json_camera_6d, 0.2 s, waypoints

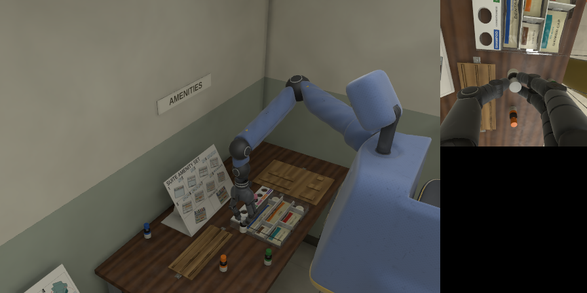R 104 326 1835, 6 88 47, 83 22 -50, 12, tips 0 -18 176, 15 15 178, -15 18 178. Base. Camera 1365, 0 -86 -52
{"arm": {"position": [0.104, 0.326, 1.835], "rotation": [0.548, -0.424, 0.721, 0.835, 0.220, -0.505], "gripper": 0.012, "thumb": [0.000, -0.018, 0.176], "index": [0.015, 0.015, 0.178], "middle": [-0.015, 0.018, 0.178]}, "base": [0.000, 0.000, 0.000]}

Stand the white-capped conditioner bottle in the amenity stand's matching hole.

{"arm": {"position": [0.108, 0.297, 1.882], "rotation": [0.548, -0.426, 0.720, 0.835, 0.221, -0.504], "gripper": 0.000, "thumb": [0.000, -0.010, 0.173], "index": [0.015, 0.007, 0.175], "middle": [-0.015, 0.012, 0.176]}, "base": [0.000, 0.000, 0.000]}
